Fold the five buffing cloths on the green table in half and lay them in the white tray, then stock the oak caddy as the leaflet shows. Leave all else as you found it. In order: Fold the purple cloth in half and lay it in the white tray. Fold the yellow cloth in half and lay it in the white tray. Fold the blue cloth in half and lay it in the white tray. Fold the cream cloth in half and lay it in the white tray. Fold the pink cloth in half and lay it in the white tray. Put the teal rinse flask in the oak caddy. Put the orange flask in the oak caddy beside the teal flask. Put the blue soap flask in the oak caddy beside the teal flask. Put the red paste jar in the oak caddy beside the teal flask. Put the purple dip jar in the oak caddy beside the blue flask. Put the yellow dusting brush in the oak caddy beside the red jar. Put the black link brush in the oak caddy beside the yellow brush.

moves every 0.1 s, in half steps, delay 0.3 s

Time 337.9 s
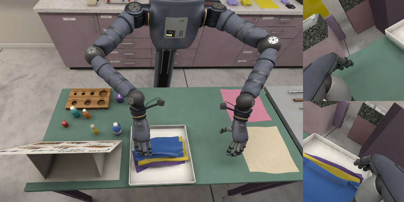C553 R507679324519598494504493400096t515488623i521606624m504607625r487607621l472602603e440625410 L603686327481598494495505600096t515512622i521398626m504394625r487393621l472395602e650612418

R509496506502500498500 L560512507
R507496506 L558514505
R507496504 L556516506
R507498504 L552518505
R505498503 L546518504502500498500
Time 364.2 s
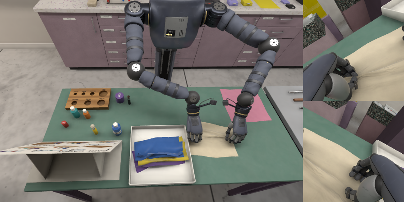C553 R573701343519598491498492400025t516529623i521569626m504569625r488569622l473571609e490640401 L613702342481598492502508600000t518449616i520438623m504435623r487430621l472428609e662622432

Rt500503500i500495499m500498500r500493500l499494501 Lt499508503i500499500m500499501r500503500l500501500
Rt500512497i499491498m500496499 Lt499512503i500496501m500498501r500499500l500497500
Rt501520494i499488497m500494498 Lt499515503i500494502m500497501r500498500l500495500
Rm500495498r500498500l499497500
Rt499489503i500507502m500501501r500504500l499504500 Lt499509502r500498500
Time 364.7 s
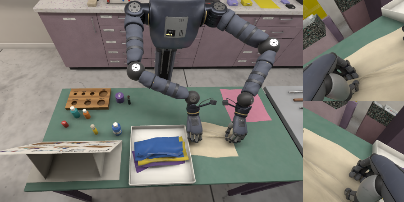C553 R573701343519598491498491400025t516528624i521567625m504569625r487567621l473569609e490640401 L613701342481598492502509600005t516458621i521439624m504436624r487435622l472436609e662622432

Rr500505500 Lt499508502
Rr500506500 Lt499509502
Rt499491502m500502501l498504499
Rt500499501i500498500m500500501r500493500l499495500 L502506502t500501500i500502499r500507500l500506500
Rt500505499i500494499m500499500l499494500 Lt501492498i500506498m500502499
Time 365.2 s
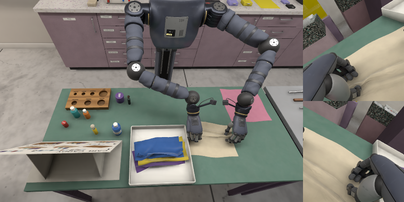C553 R572701343519598491498491400015t515535623i520564625m504565624r488565621l474568609e490640401 L613701342481598492502509600020t515469623i521434626m504434625r487433622l472431609e662622432

Rt501511497i500491498m500497499l499494500 Lt500499500i500502500m500501500
Rt501512497i500492498m500496499r500497500l499496500 Lt500489497i500506499m500503499
Rt500506498i500497499m500497499 Lt502481493i500510497m500506498
Rt499488504i500505502m500501501r500504500l498503500 Lt502479492i500512496m500507498r500503500l500501500
Rt499490504i500504502m500501501r500497500l498497500 Lt503478489i499513495m500508498l500502500
